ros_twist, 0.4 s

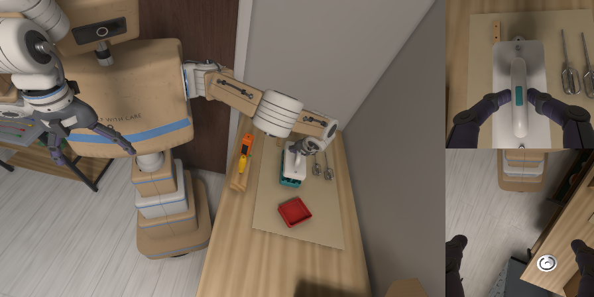R 284 -12 471, 0 0 -100, 0 100 0, 126, tips 0 -74 146, 0 74 147. L 157 646 156, -41 20 -89, 43 90 1, 14, tips 0 15 146, 0 -15 146. Base. Camera 600 197 838, -60 15 -78, 21 98 3

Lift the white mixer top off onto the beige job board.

right_twist: {linear: {x: 0.000, y: 0.000, z: 0.000}, angular: {x: 0.00, y: 0.00, z: 0.00}}
right_gripper: {position: 0.126}
right_thumb: {thumb_x: 0.000, thumb_y: 0.000, thumb_z: 0.000}
right_index: {index_x: 0.000, index_y: 0.000, index_z: 0.000}
left_twist: {linear: {x: 0.000, y: -0.001, z: 0.004}, angular: {x: 0.00, y: 0.00, z: 0.00}}
left_gripper: {position: 0.001}
left_thumb: {thumb_x: 0.000, thumb_y: 0.000, thumb_z: 0.000}
left_index: {index_x: 0.000, index_y: 0.000, index_z: 0.000}
cmd_vel: {linear: {x: 0.000, y: 0.000}, angular: {z: 0.000}}
